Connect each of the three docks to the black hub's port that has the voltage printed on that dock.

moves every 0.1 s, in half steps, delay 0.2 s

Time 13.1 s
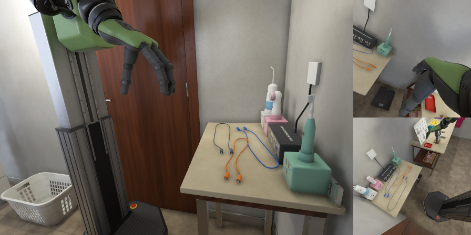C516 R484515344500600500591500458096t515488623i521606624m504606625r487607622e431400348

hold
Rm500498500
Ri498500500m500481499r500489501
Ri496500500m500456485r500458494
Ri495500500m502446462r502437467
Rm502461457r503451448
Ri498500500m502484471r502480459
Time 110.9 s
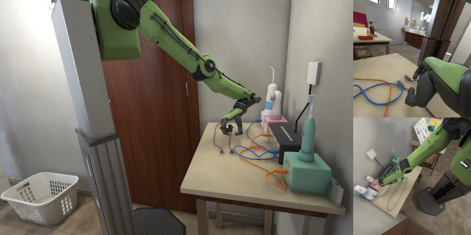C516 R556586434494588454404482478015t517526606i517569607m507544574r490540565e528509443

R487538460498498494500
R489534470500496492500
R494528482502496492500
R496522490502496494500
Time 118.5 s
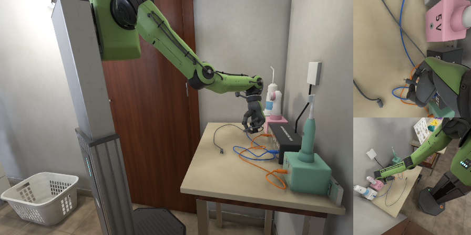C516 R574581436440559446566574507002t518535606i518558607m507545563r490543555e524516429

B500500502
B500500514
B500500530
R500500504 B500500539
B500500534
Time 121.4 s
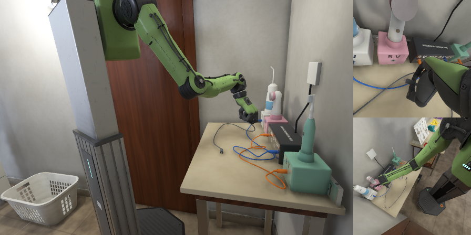C516 R583581464495595529552528419002t518535606i518558607m507545563r490543555e513525424

R516518518545570478500
R516524518544570484500
R518528516540564489500
R520530515531554494500
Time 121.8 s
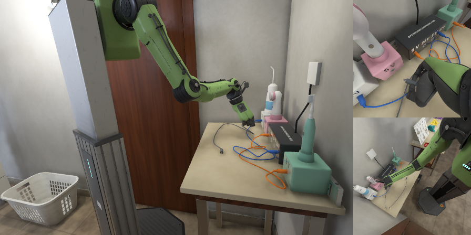C516 R588584469536579550515548413002t518535606i518558607m507545563r490543555e508527422

R517528508518536500500
R514524504506516503500
R508514499
R502502498500502502500
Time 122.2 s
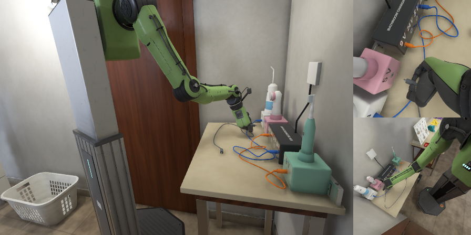C516 R593589472559565547486566427002t518535606i518558607m507545563r490543555e509527427

hold
hold
R508504499516500482500
R517506496530502470500
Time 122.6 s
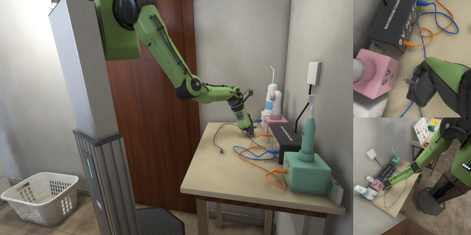C516 R594591471560566546483566427002t518535606i518558607m507545563r490543555e510526429

R519504492519502478500
R523498493
R523500497500502498500
R518502500500504500500
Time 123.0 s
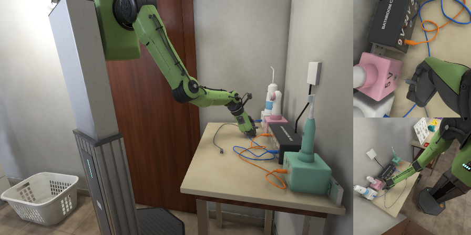C516 R597591471568550553492577437002t518535606i518558607m507545563r490543555e507528424

R512500498
R506498497
R504498497
hold
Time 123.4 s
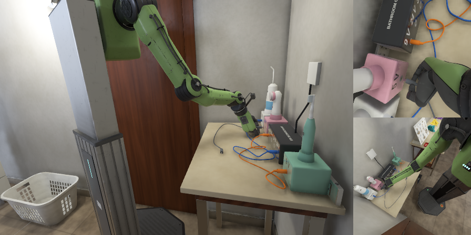C516 R601591470570550552492577437002t518535606i518558607m507545563r490543555e510526426

hold
R500500502
hold
R502500500
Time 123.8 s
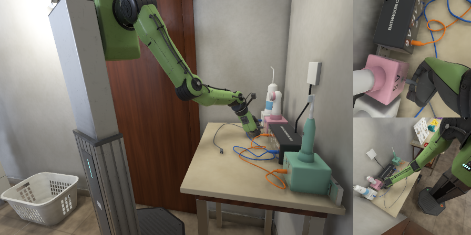C516 R602591470570550551492577437002t518535606i518558607m507545563r490543555e511526426

R504500499498500502500
R506500499
R506500499
R506500497498502502500
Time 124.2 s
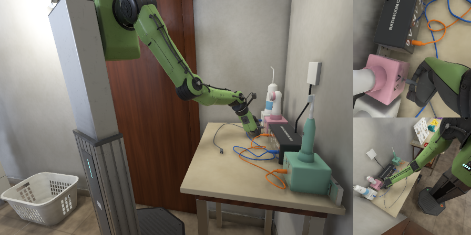C516 R602591470570550551491577436002t518535606i518558607m507545563r490543555e511526427

R506498497498502504500
R504498501498502504500
R502500500
hold
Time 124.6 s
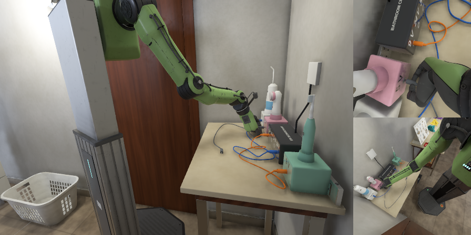C516 R603591469569552549489575435002t517535605i518558607m507545563r490543555e513525428

hold
R502500500498502502500t501508497i501493497r500500501
R504500499497504506500t502513494i502488494m500500501
R506500499495504507500t503515492i503486492
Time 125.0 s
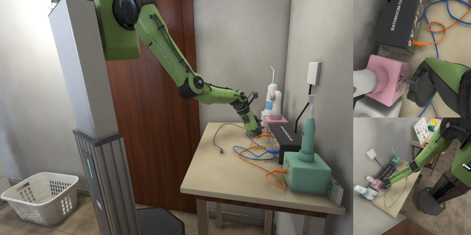C516 R603591469569553549488575435002t517535605i518558607m507545563r490543555e513525428

R508500501495504507500t503515492i503485491
R510498501497504506500m500500499
R510498499498504504500
R512498500
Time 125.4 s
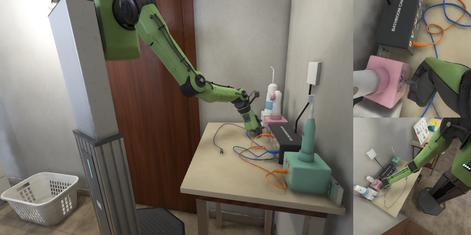C516 R604592469568558545483572433000t516536605i519558607m507545564r490543556e515524431

R514498500
R514498500500500500500
hold
hold
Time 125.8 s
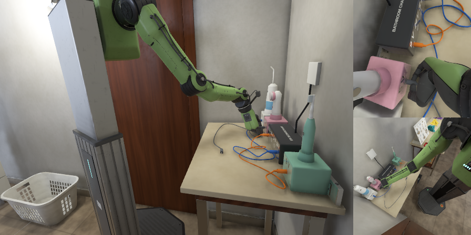C516 R604592469568560543481571432000t516537605i519558608m507545563r490543556e517523432

R510498501500500500500
Rt504516491i503484490
R510500499t504517490i503483489
R512500500t504518490
R514500500
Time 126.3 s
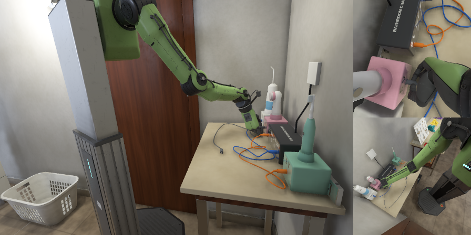C516 R605591469568560543480571432000t515537605i519558607m507545563r490543556e517522433

R516498500
hold
hold
R510498499
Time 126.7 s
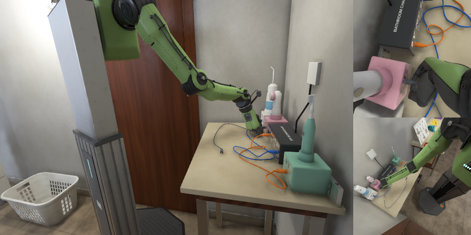C516 R605591469568560543480571432000t515537605i518558607m507545563r490543556e518522433

R506498499t504511494i502489493m500500503r500499502
R504500501t503500499i500500498m500499506r500498506
R500500500t503491502i499508500m499499510r500498507
Rt503489503i499510501m499499508r500498507
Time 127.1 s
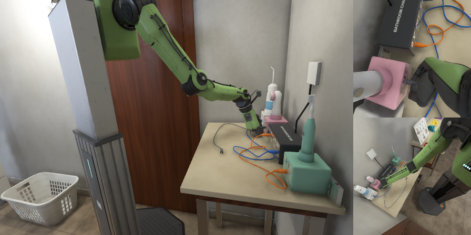C516 R605591469568560543480571432000t515537605i518558607m507545563r490543557e517522433

R496500501t501489503i499509501m500500502r500499504
R492498501500498500500t500496500i500503501m500500502
R486494498498496500500t500500499
R478488495496492499500i500499500
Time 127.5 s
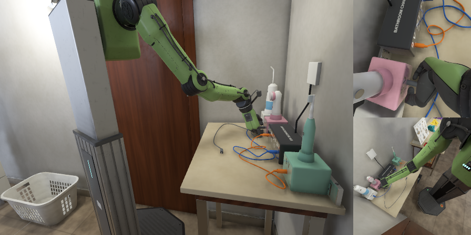C516 R605591468568560543480571432015t518526608i517568608m506543573r490540565e517522432

R471484494492488501500
R463480493483474506500r500501501
R458474497472460511500
R458474499463450519500
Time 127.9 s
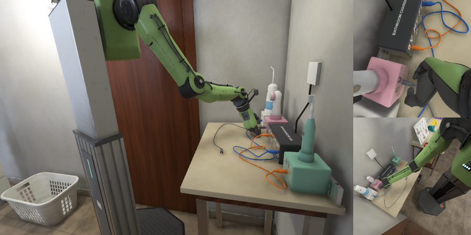C516 R601589468565561545484569429015t518526607i517568608m506543574r490540566e513525428

R460476501458446531500
R463480503458450543500
R467482506459454555500
R471484506463458564500
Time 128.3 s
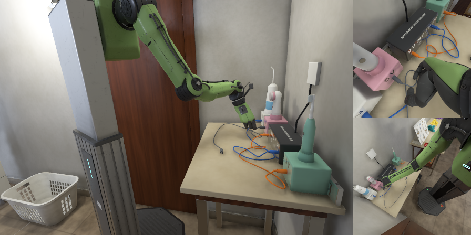C516 R590584467538581545504547412015t518526607i517568608m506543574r490541566e511526425

R473486507471460569500
R473490507481458568500
R473490505492454565500
R471492502502446559500
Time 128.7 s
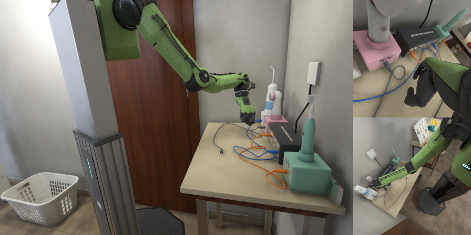C516 R582582467485596525517528405015t518526607i517568608m506543574r490541566e522518439

R469494502513438554500
R469498504520434547500
R471500506523432541500
R471502508525430538500
